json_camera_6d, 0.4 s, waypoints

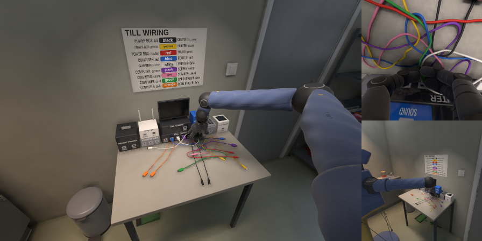R 121 121 1058, -2 60 80, -98 16 -15, 3, tips 0 -14 160, 15 6 158, -15 18 161. Base. Head -17 32. Camera 1502, 0 -84 -54
{"arm": {"position": [0.121, 0.121, 1.058], "rotation": [0.221, 0.783, -0.582, -0.975, 0.164, -0.149], "gripper": 0.003, "thumb": [0.000, -0.014, 0.160], "index": [0.015, 0.006, 0.158], "middle": [-0.015, 0.018, 0.161]}, "base": [0.000, 0.000, 0.000], "head": [-0.296, 0.561]}

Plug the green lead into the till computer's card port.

{"arm": {"position": [0.119, 0.118, 1.062], "rotation": [0.221, 0.783, -0.581, -0.975, 0.163, -0.151], "gripper": 0.000, "thumb": [0.000, 0.000, 0.150], "index": [0.015, -0.002, 0.154], "middle": [-0.015, 0.003, 0.153]}, "base": [0.000, 0.000, 0.000], "head": [-0.296, 0.561]}
